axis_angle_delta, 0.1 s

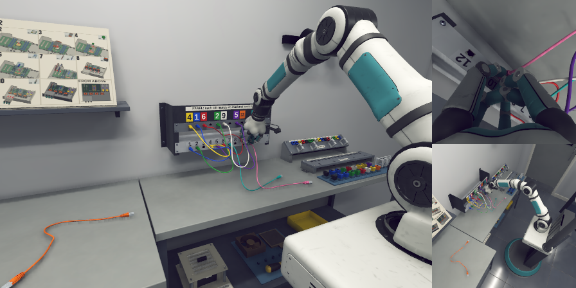R 796 -128 1025, 47 -9 -88, 14 99 -2, 6, tips 0 -6 142, -14 5 115, 6 9 138, -6 14 140, 20 7 90. Base. Camera -78 449 1308, 87 -40 -27, -41 -91 2

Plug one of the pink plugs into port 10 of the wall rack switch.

position: 0.6 0.2 0.2; rotation: -0.25 -0.97 0.00 0.7; gripper: 0.0; thumb: 0.0 1.7 -1.4; index: -0.4 0.1 -0.8; middle: -0.4 -0.8 -0.7; ring: 0.3 -1.3 -0.8; little: -0.1 0.0 0.3
base: 0.0 0.0 0.0
